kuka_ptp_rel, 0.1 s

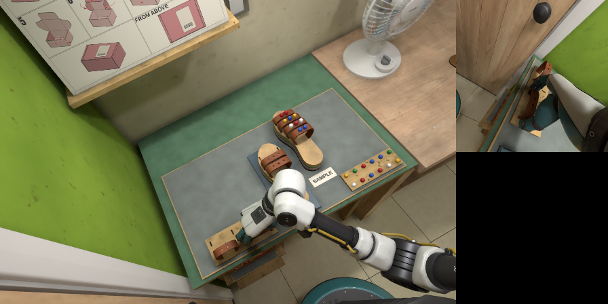R joints 14 6 104 33 -92 -42, 471 -176 48, 0 0 -100, 64 77 0, 76, tips 15 2 124, 24 92 125, 7 92 125, -9 40 61, -20 39 54. Torso joints 451. Base. Camera 348 -29 896, 33 -37 -87, -90 -40 -17

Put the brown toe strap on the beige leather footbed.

PTP_REL {A1 1.10, A2 0.41, A3 2.00, A4 0.59, A5 -2.58, A6 1.74}
GRIP(61.1)
